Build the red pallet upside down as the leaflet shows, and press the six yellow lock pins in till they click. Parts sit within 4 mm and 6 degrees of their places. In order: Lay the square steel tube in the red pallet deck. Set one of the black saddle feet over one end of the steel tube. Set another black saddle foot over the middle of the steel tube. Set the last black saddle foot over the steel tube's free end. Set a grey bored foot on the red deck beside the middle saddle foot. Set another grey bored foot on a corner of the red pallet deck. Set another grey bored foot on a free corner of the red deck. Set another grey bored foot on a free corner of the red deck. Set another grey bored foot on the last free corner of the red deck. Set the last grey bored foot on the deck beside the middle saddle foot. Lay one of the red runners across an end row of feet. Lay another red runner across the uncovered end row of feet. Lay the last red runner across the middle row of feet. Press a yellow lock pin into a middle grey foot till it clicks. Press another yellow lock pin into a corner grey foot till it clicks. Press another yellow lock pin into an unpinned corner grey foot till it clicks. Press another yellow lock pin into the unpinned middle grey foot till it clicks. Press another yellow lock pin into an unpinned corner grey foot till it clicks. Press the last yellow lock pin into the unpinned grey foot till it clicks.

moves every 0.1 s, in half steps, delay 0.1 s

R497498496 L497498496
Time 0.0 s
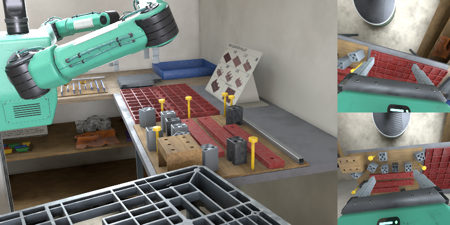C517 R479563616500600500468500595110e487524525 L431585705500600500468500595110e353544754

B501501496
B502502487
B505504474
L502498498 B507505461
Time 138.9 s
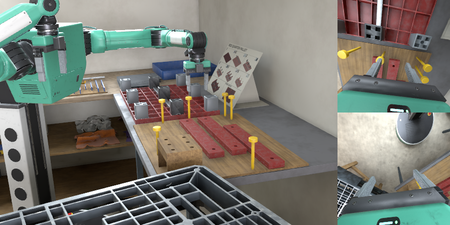C517 R404563558499600500530500595110e335549512 L524610675500600500598500522067e485559760

L495500397
L497500397
L495502397e512496403
L496506399
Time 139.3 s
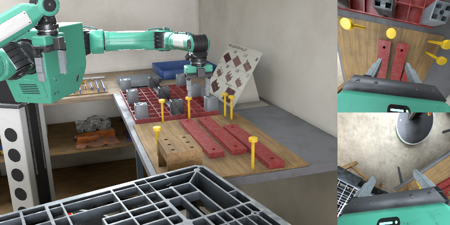C517 R404563558499600500530500595110e335549512 L524610651499600501597500523067e489560738

L496508399
L496518401
L496524403498498498500
L496536414
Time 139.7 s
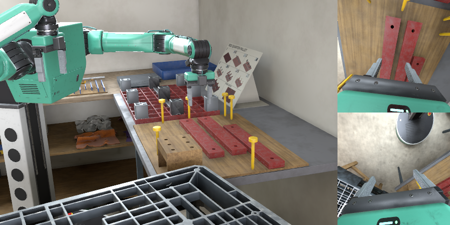C517 R404563558499600500530500595110e335549512 L523614629500600500597500523067e489562716

L496548428e482520418
L497550456
L499542482
L500528498
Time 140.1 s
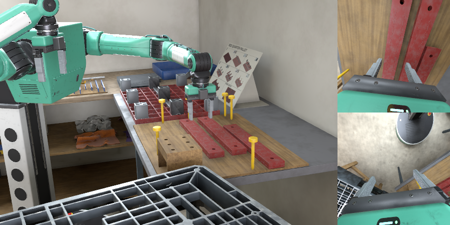C517 R404563558499600500530500595110e335549512 L523624617500600500597500524067e486566704

L499514504500500500500
L499506504
L498504502
L498502502
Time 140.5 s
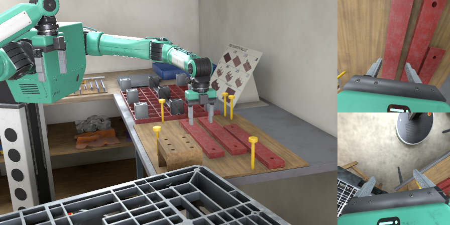C517 R404563558500600500530500595110e335549512 L522627617500600500597500524067e485567704

hold
hold
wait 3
L499498506
hold
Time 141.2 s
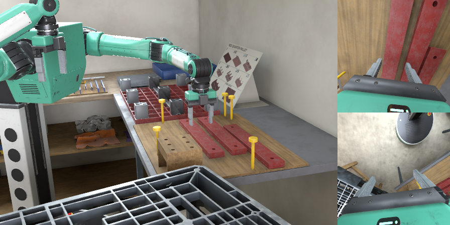C517 R404563558499600500530500595110e335549512 L522627617500600500597500524067e486568704

hold
hold
L492514499500500500503
L488532498
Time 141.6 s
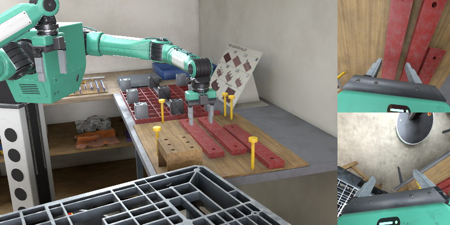C517 R404563558499600500530500595110e335549512 L523627618500600500597500524067e486568704

L490548500
L494550503
L496542503
L498528502
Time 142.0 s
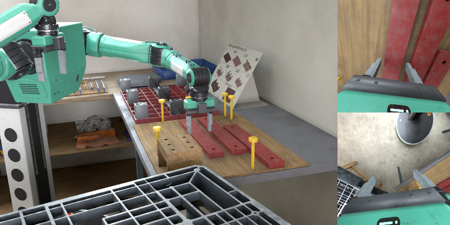C517 R404563558499600500530500595110e335549512 L521638617500600500597500524070e484574703

L498512502
hold
hold
L498498502500502500460
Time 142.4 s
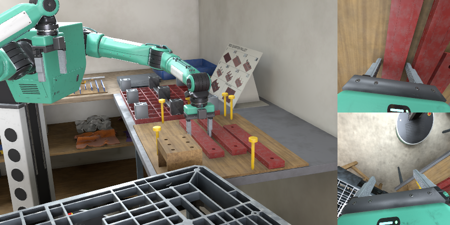C517 R404563558500600500530500595110e335549512 L521641617500600500597500524070e484575703

L498498502500502500460e499492494
L498498502500500500460e499492494
L498496502500500498490e499502494
L498496502500500500490e497500496
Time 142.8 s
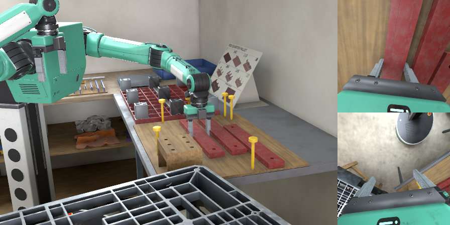C517 R404563558499600500530500595110e335549512 L521641617500600500597500523056e484574703

L498498502498500500490e499500496
hold
hold
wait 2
L498474502
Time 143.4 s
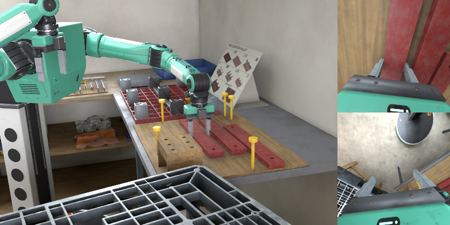C517 R404563558500600500530500595110e335549512 L521641617500600500597500523056e484574703

L498446502
L498418502
L499400504
L498394511
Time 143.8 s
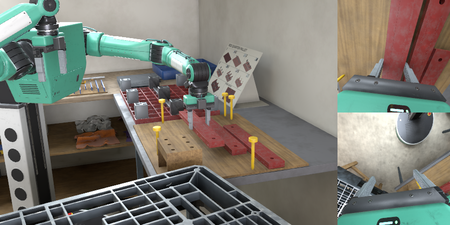C517 R404563558499600500530500595110e335549512 L521625617500600500597500523056e486567705

L494402523500498500500e509446519
L486420553500492500500
L481438582500484500500
L476460599500480500500
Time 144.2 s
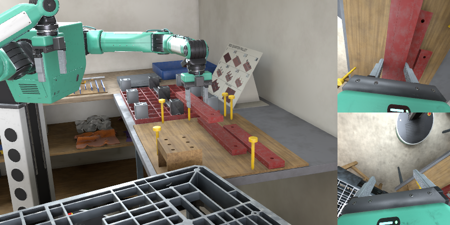C517 R404563558499600500530500595110e335549512 L518608628501600500596499529056e489558718

L475474605500478502500
L473484608500476502500
L473492608502476502500e495500602
L473496608500476502500e489496603
